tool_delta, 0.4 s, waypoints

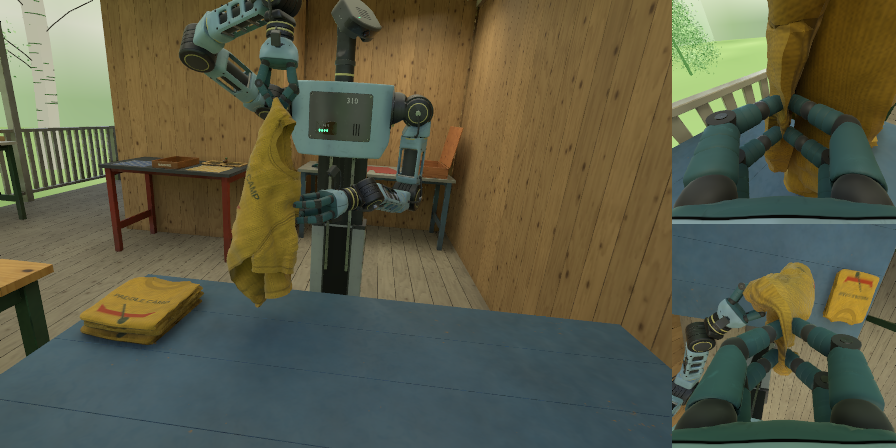R -132 -17 849, -1 99 -14, -100 -1 -6, 0, tips 17 -2 130, 19 12 131, -19 2 131, -19 -10 132. L -80 221 810, -81 11 -58, -58 7 81, 0, tips 19 9 128, 19 -7 127, -19 -8 129, -19 6 127. Base. Camera 533, 2 29 96, 100 -6 0

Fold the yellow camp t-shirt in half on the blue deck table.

R496502500502501481500t501529477i500455462m500459460r500544462 L509484472479489514499t500475484i500535473m500536471r500466472 B500500500
